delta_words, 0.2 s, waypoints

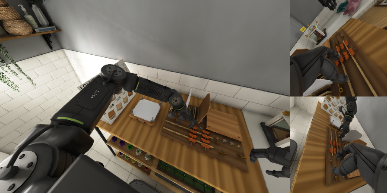R 413 415 83, 0 100 0, -52 0 85, 30, tips 13 18 105, 19 61 105, 5 60 106, -9 34 55, -18 33 50. L 228 503 301, 1 100 0, -94 1 33, 56, tips 12 -5 105, 19 -74 106, 5 -73 105, -8 -34 55, -18 -33 50. Base. Head 26 43. Camera 1400, 0 68 73, 100 0 0

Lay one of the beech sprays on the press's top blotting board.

R right 0 ccw 1 open 1t500500500i500500500m501500500r500500500l500500500 L right 47 down 22 near 29 cw 5 close 1t500500500i500501500m500499500r500500501l500501500 B500500500
